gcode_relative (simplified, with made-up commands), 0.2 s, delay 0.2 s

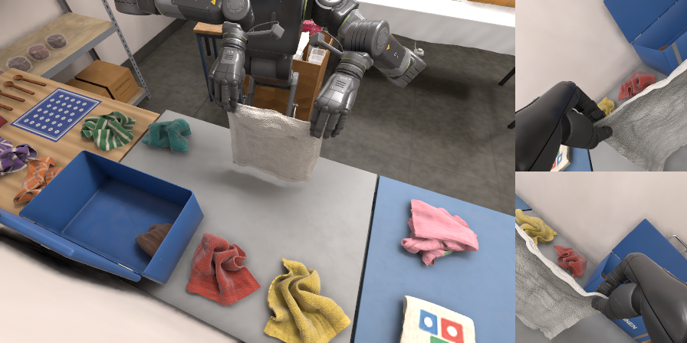R 518 33 1073, 26 0 -97, 97 3 26, 0, tips 13 38 125, 17 51 126, 4 51 125, -12 47 122, -28 49 109. L 551 254 1073, 25 -8 -96, -92 30 -26, 0, tips 16 -36 125, 19 -52 126, 4 -51 125, -12 -47 122, -28 -49 109. Base. Camera 978 214 1514, -53 -13 -84, -24 97 0

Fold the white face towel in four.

T1 G91 G1 X9.7 Y-0.1 Z-10.7 A0.2 B0.5 C-0.1 S0.0
T2 G91 G1 X10.2 Y1.8 Z-11.2 A0.2 B0.6 C0.0 S0.0
